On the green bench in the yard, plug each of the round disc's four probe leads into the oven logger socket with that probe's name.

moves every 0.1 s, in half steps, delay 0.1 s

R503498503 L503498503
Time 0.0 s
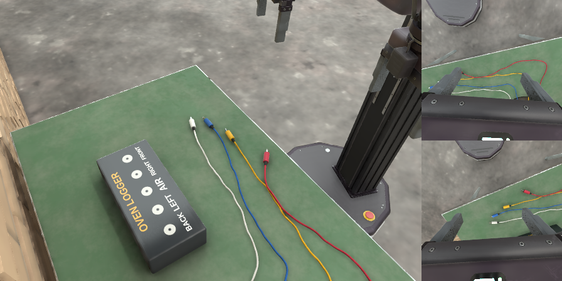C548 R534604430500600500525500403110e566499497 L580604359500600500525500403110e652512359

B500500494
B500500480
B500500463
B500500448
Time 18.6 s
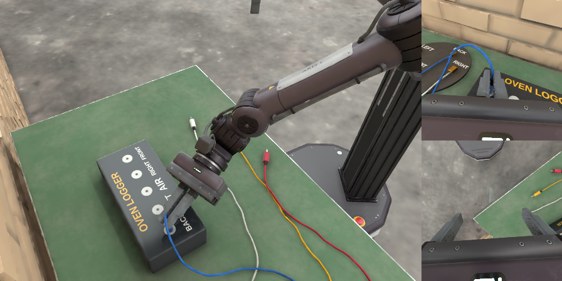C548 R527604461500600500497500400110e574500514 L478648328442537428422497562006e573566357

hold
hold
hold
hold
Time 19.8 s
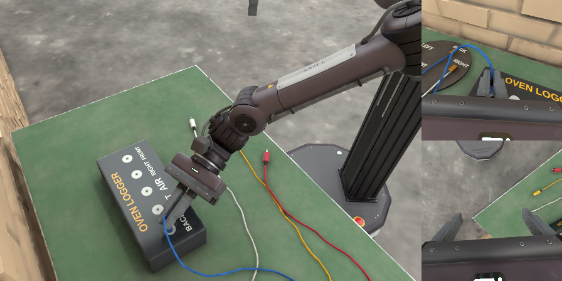C548 R525604460500600500497500400110e574500514 L478648327443542429422499563006e575565356

hold
L492508498
L492512498500500500525
hold
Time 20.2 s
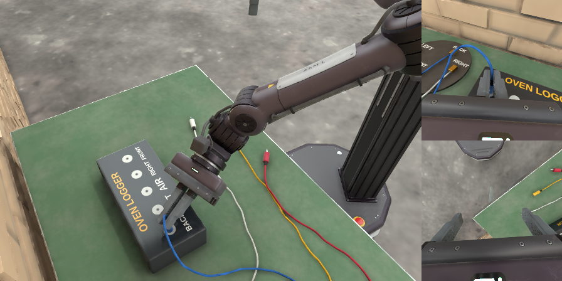C548 R526604460500600500497500400110e574500515 L478648327443542429422499563006e575565355

hold
hold
L495512497
hold
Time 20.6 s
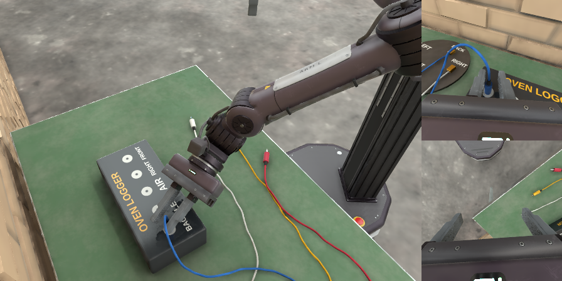C548 R525605460500600500497500400110e574500514 L476650327443542430422500563030e573566356

hold
hold
hold
hold
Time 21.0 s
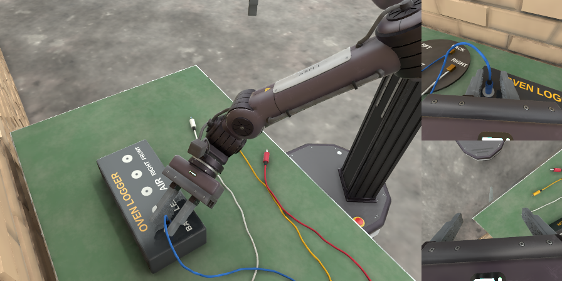C548 R526604460500600500497500400110e575499515 L477650327443542430422499563031e574565356

hold
hold
hold
hold
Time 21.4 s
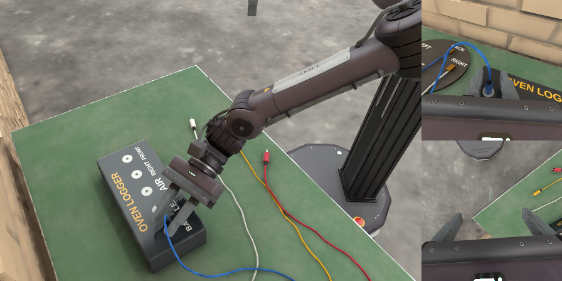C548 R525605459500600500497500400110e575500515 L476650327443542430422499563031e574565356

L506496501
hold
hold
hold
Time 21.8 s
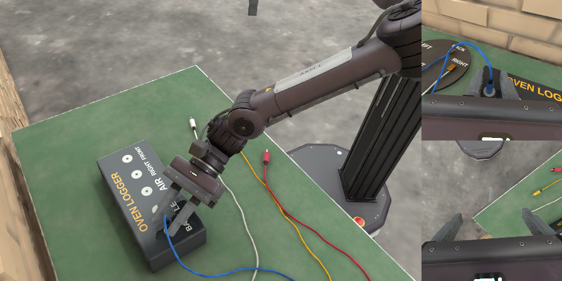C548 R525604460500600500497500400110e575499515 L477650327443542430422499563031e574565356

L508492510
L516484519
L526468530502500501500
L534456540506500499500
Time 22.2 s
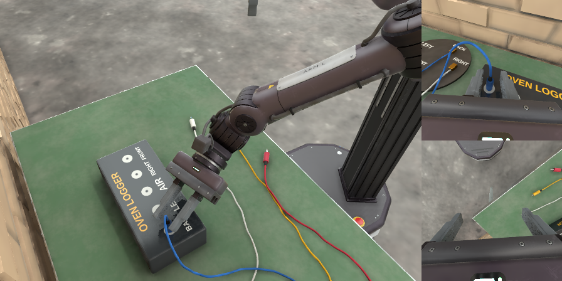C548 R525605460500600500497500400110e575499515 L479648329443542430422499563031e576565355

L539454543518500494500
L538456542530500493500
L534460540536498491500
L534466537537498490500
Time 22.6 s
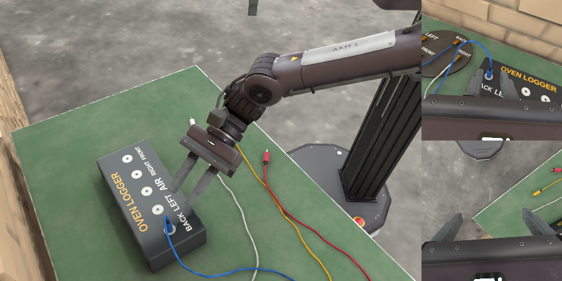C548 R525604460500600500497500400110e575499515 L487639338444555438422492562031e586561349

L534474537537496490500
L535478538536496487500
L538484537536496487500
L538488537536494487500
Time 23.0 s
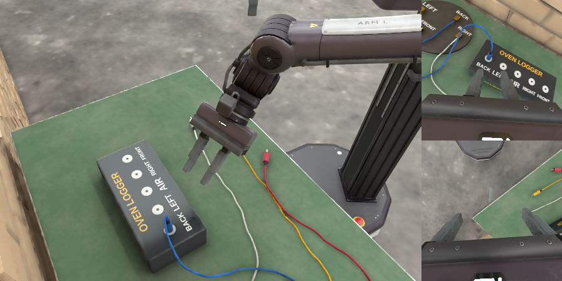C548 R525605460500600500497500400110e575500515 L494633346451574454420483557031e593559346

L540494538535494484500
L539494540535496484500
L540498541534494483500
L544504543534494483500
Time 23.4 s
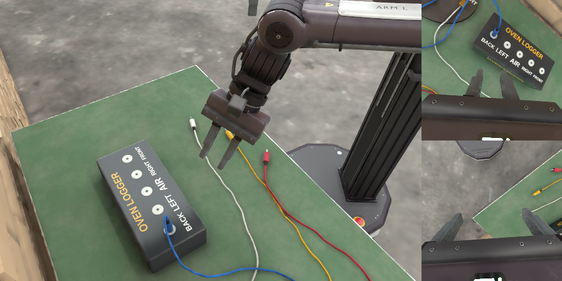C548 R525604460500600500497500400110e575500515 L502632354461589474416477549031e597558345

L544508546534494483500
L547510545532494482500
L549514546531494479500
L548520548531494479500
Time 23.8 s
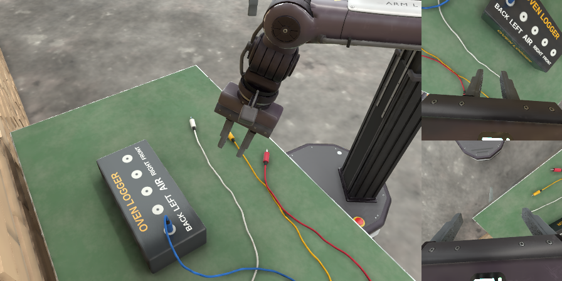C548 R525604460500600500497500400110e575500515 L512634363474597496410478539031e599558345

L550526549531492479500
L551530550531492479500
L553538551530494478500
L554544550530494478500e493502500
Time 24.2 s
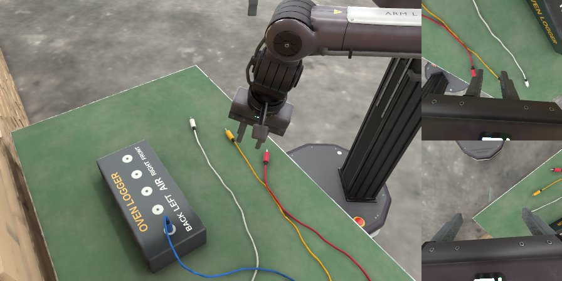C548 R525604460500600500497500400110e575500515 L522641374490598518406485529031e600558344

L552556549530492478500e487504502
L547566545528492477500e480508506
L536570536521494480500
L525562525516496486500
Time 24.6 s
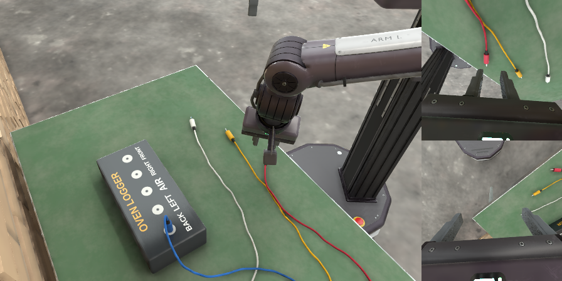C548 R525605460500600500497500400110e574499515 L533654384505592538402496522031e598560345

L515548514510498492500
L507530507
L503512502
L503502502
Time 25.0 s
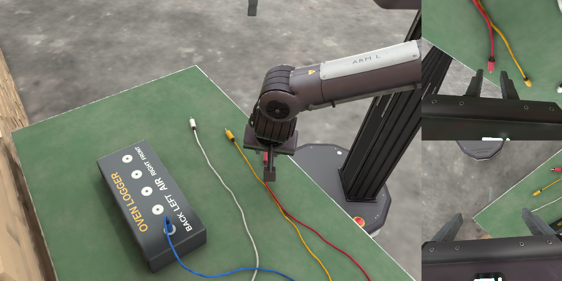C548 R525605460500600500497500400110e574499515 L535664386509589544402500520031e593562346

hold
hold
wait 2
L501498503
L499498502
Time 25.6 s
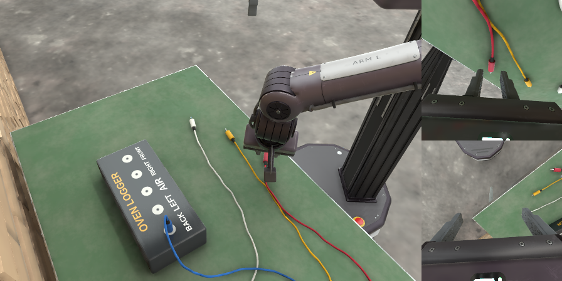C548 R525605460500600500497500400110e574499515 L535664386509589544402500520031e593562346

hold
hold
hold
L505500508
L508504514
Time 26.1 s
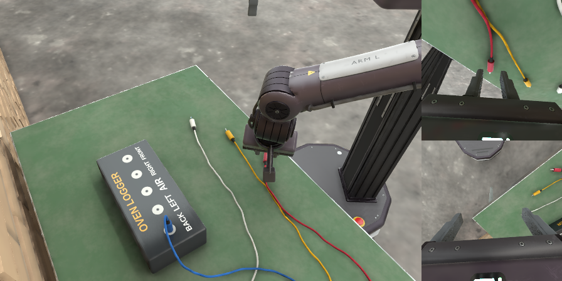C548 R525605460500600500497500400110e574499515 L535664386509590544402500520031e593563347

L507516516497498501500
L506528513
L506530509
L502526504
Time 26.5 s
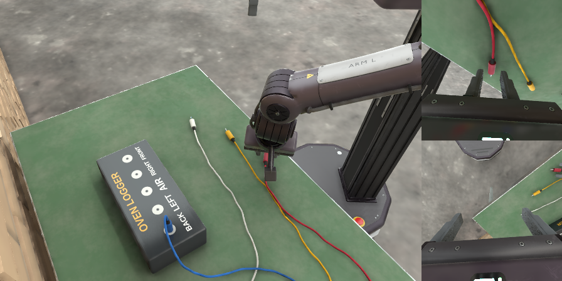C548 R525604460500600500497500400110e574499515 L536669389508590543402500519031e592564347

L502516501
L503510502
hold
L502500501500498500469
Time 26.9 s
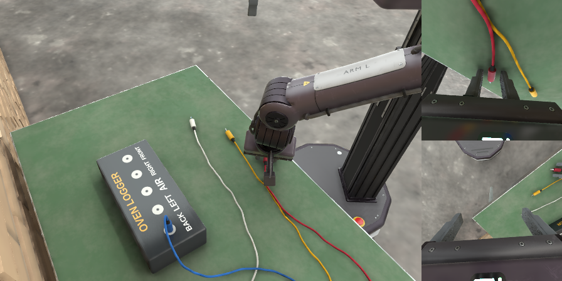C548 R525604460500600500497500400110e574499515 L536672389508590543402500519031e591565348

hold
hold
hold
hold
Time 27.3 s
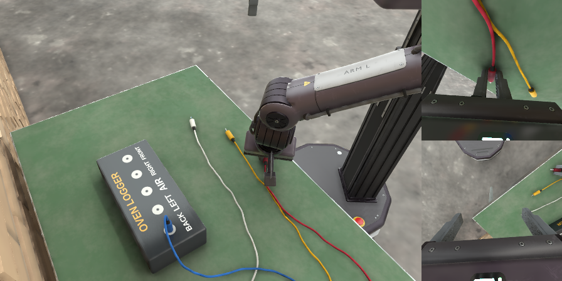C548 R525604460500600500497500400110e574499515 L536672389508590543402500519013e591565348

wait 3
L501490503
L499476502497502501500
L495456497491502506500
L488442493487504513500
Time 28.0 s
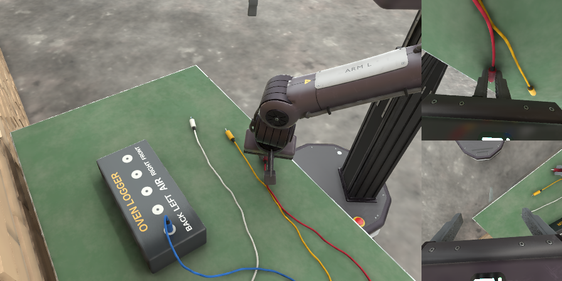C548 R525605459500600500497500400110e574499515 L536670389508590542402500519012e591564347

L477436484482506517500
L468436476476508520500
L463442473472508523500
L457448471472508523500
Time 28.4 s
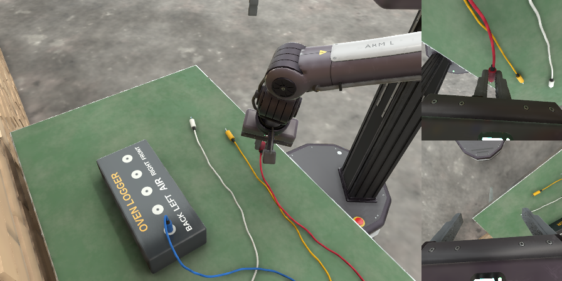C548 R526604460500600500497500400110e574499515 L530657385498595530403491524012e597561345

L455456470471508520500
L456460468471508520500
L456464468469508521500
L454468467469508521500
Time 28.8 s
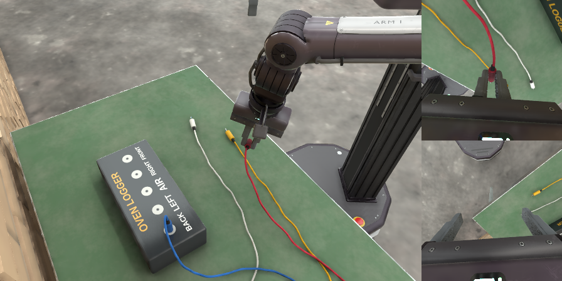C548 R525605460500600500497500400110e574499515 L520648378484598509407481533012e598559345

L454472467470508519500
Re496506495 L453472466468506518500e477490507
L453474466468506518500
L453476466468506518500
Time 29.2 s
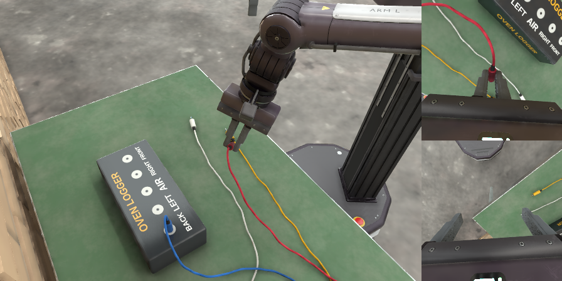C548 R525604460500600500497500400110e574499515 L510641370469594488413477543012e595558346

L454482467467506515500
L453484466467506515500
L454486465466506514500
L454488465466504514500
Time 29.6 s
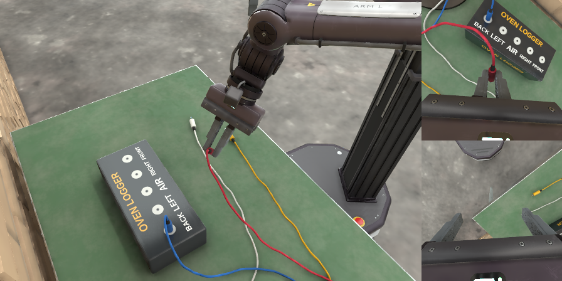C548 R525604460500600500497500400110e574499515 L499637362458585468418479553012e590557347

L453492466466504514500
L454496465464504513500
L454500465465504511500
L453504466465504511500e458504523
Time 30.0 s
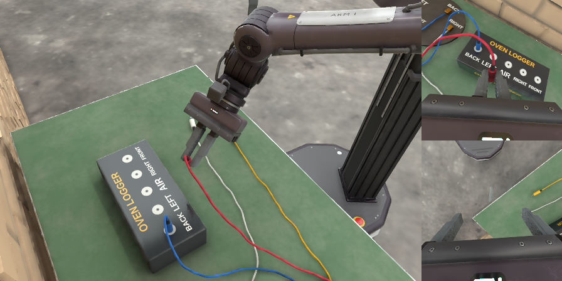C548 R525605460500600500497500400110e574499515 L488636354449569449421486560012e583559350

L455514466465504511500
L457522467466502510500
L466536472472502507500
L473540479482502506500
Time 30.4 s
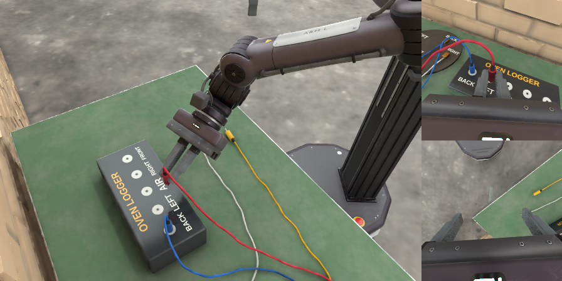C548 R525604460500600500497500400110e575499515 L477640346443549434423497564012e574561356

L485536486
L494524494497500501500
L501512498
hold
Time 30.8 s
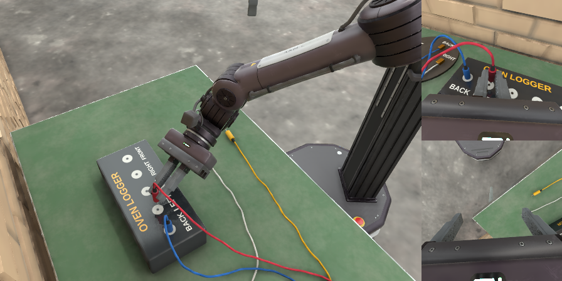C548 R525605459500600500497500400110e575499515 L473647342442542430423501564012e568564360

L503498502
hold
hold
L503498499
L502500497502500501500
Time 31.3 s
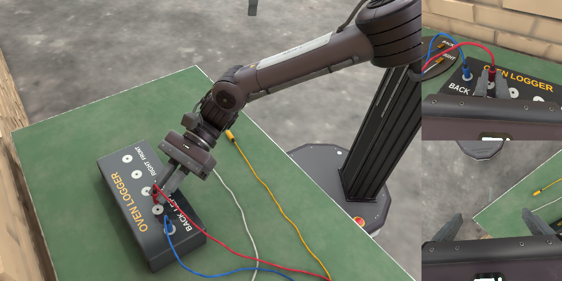C548 R525604460500600500497500400110e575499515 L473648342442542430423501564012e568565361

L502504497
L503504499
L503506502
L503506502
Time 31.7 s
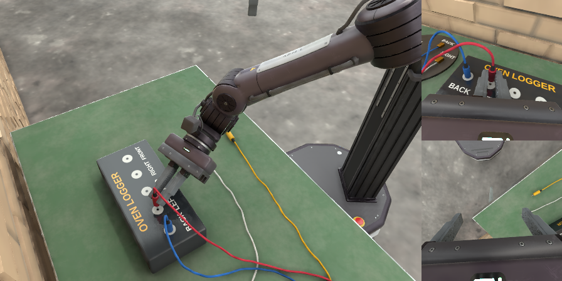C548 R525605459500600500497500400110e575499515 L473650341442543431423500564012e568565361

L502506504
L502508504
L503512502
L503520502
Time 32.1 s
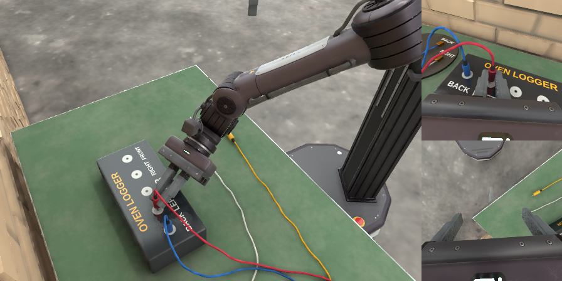C548 R525604460500600500497500400110e575499515 L473651341442542430423500564012e567566361

L502528504
L502538504
L502538504
L502544504
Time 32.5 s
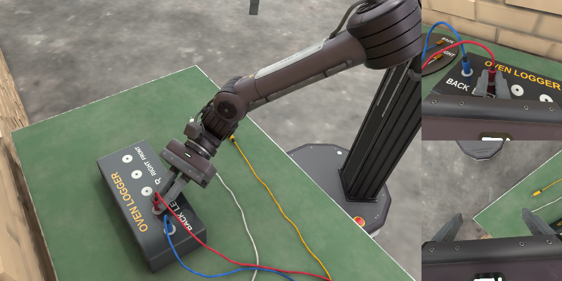C548 R526604460500600500497500400110e574499515 L473653341441539429423499563012e565568363

L503550502
L503556502
hold
hold
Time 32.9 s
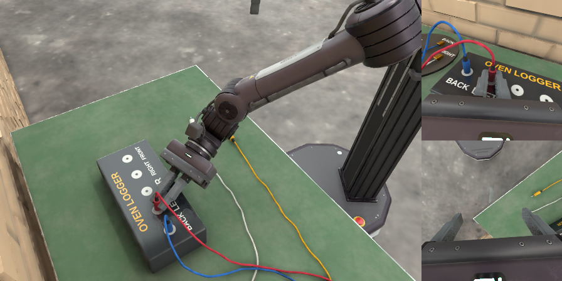C548 R527604461500600500497500400110e574500514 L473653341441537428422498563012e564570365

hold
L503528502
L503504502507504488510
L503498502508504491508
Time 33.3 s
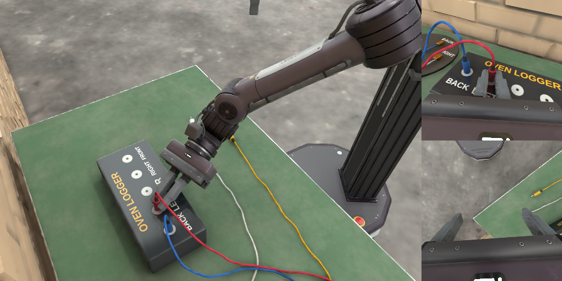C548 R526605460500600500497500400110e574500514 L473653341441539429423499563012e565569364

hold
hold
L504490505
L503486502
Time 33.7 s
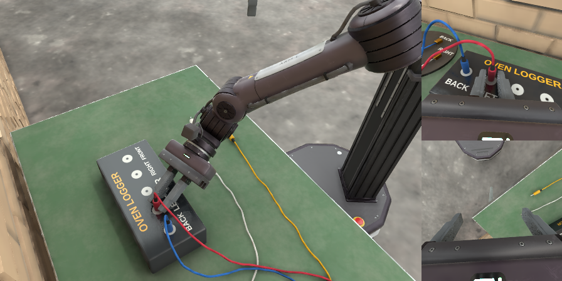C548 R525604459500600500497500400110e575500515 L473654341442543431424500565020e566567362

L500482500
L499476497
L499468497e501486498
L499472497e497486501
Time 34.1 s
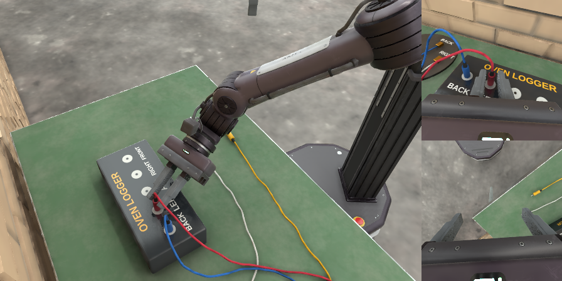C548 R525604459500600500497500400110e575499515 L472650341442543431424499565020e568566361

L500478500
L502488501
hold
hold
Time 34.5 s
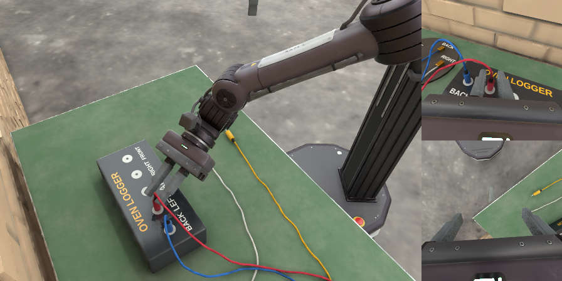C548 R525604460500600500497500400110e575499515 L472646340442543431424500565020e568563360

L503498502500500500480
L503498502
hold
hold
hold
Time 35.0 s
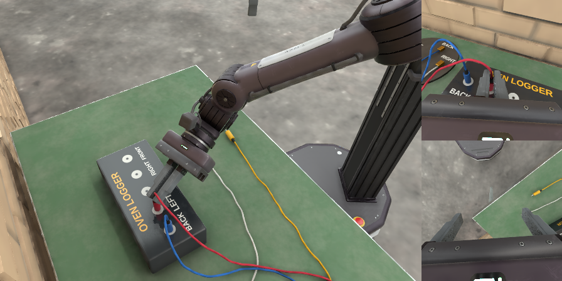C548 R525604460500600500497500400110e575499515 L472646340442543431424500564006e568563360

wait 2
L501504503
L501510503
L502520501
L502530501
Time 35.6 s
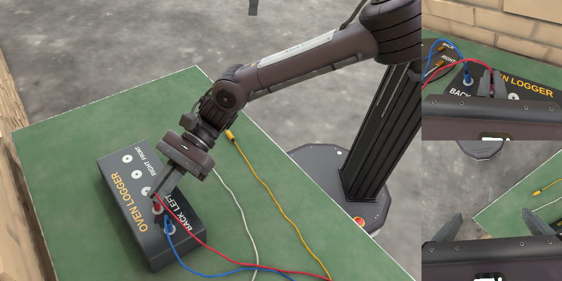C548 R526604460500600500497500400110e574499515 L472646340442542431423500564005e568563360

L502540501
L502548501
L502558501
L502560501
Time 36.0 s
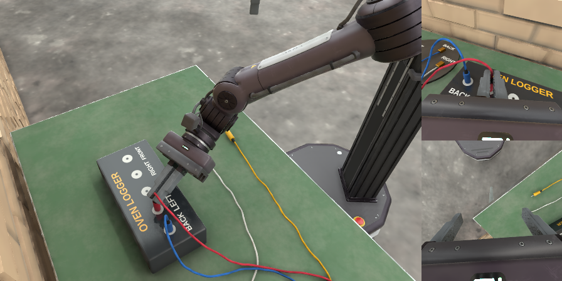C548 R526604460500600500497500400110e574500514 L472647340441539429423499564005e566565362

L503562502
hold
hold
L502534501
